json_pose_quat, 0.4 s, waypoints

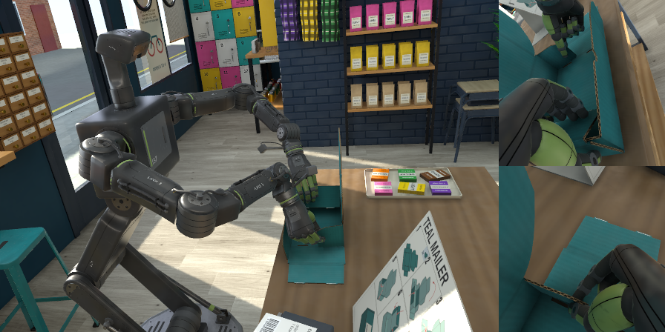R 587 -99 855, 48 32 -82, 13 -95 -29, 0, tips 16 37 123, 18 48 121, 6 45 62, -11 43 56, -22 41 51. L 512 118 875, 11 -3 -99, -34 94 -7, 44, tips 15 -19 124, 21 -75 125, 4 -82 125, -12 -91 122, -27 -88 109. Base. Camera 662 -1068 1523, -24 89 -40, 97 21 -12
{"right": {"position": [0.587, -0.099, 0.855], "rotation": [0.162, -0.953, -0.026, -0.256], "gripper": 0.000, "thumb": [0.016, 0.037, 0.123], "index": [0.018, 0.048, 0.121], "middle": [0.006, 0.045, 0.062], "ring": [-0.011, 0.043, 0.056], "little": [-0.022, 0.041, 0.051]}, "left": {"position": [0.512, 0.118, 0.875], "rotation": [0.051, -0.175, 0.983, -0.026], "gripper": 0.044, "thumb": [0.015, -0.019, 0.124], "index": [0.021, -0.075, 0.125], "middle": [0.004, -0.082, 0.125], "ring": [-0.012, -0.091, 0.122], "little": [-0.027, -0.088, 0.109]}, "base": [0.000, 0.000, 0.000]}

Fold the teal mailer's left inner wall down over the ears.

{"right": {"position": [0.585, -0.099, 0.840], "rotation": [0.161, -0.956, -0.026, -0.246], "thumb": [0.020, 0.068, 0.108], "index": [0.021, 0.029, 0.110], "middle": [0.006, 0.045, 0.063], "little": [-0.021, 0.041, 0.051]}, "left": {"position": [0.515, 0.119, 0.879], "rotation": [0.035, -0.227, 0.972, -0.056], "thumb": [0.015, -0.018, 0.124], "index": [0.021, -0.076, 0.125], "middle": [0.005, -0.083, 0.125], "ring": [-0.012, -0.092, 0.122], "little": [-0.027, -0.090, 0.109]}}
